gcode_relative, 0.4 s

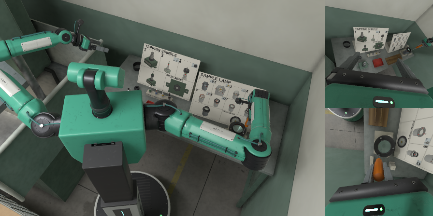R 168 -726 1092, -1 0 -100, 97 -25 -1, 25. L 562 43 1346, 23 -78 -58, -85 -45 27, 110. Base. Camera -562 -188 2283, 59 -5 -81, -9 -100 -1

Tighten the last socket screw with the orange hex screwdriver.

T1 G91 G1 X-0.9 Y0.6 Z0.3 A0.5 B-0.3 C45.3 S0.0
